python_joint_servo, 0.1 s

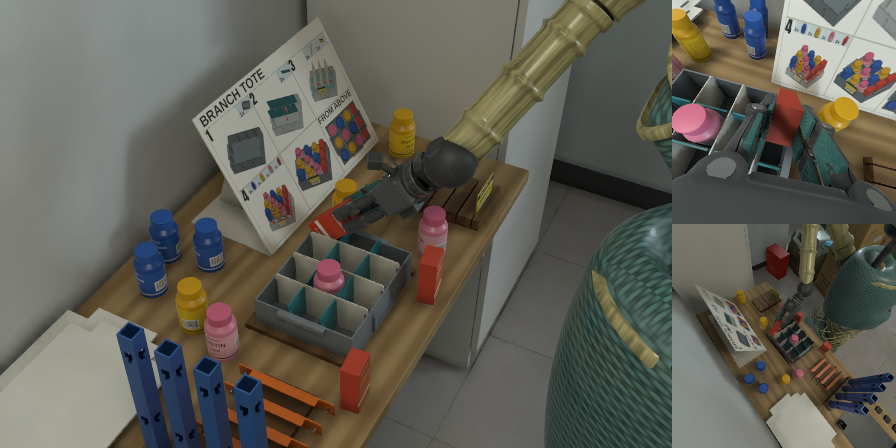R joints 140 6 56 125 -124 -34 113, 587 228 127, 54 47 -70, 58 -81 -10, 31. Torso joints 466. Base. Camera -461 813 1187, 66 -34 -67, -47 -88 -1
arm.servo_j([2.439, 0.109, 0.978, 2.189, -2.158, -0.590, 1.970])
arm.gripper.move(0.031)
torso.move(0.466)
base.move(0.000, 0.000, 0.000)

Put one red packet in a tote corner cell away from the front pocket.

arm.servo_j([2.552, 0.060, 0.924, 2.142, -1.882, -0.454, 1.783])
arm.gripper.move(0.030)
